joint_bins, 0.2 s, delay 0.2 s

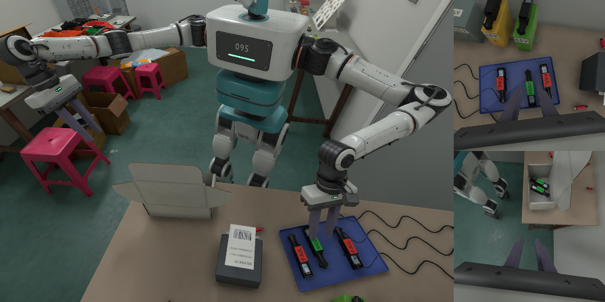R joints 88 36 -63 48 -90 108 -89, 579 -303 235, -8 30 -95, 97 25 0, 30. L joints 75 75 -86 111 -118 78 81, 465 431 84, 26 23 -94, 65 -76 0, 39. Torso joints 374. Base. Camera 813 305 690, -60 -32 -73, -48 88 1

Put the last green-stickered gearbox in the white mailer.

128 128 128 128 128 128 128 60 122 124 126 119 124 120 128 78 128 128 128 128
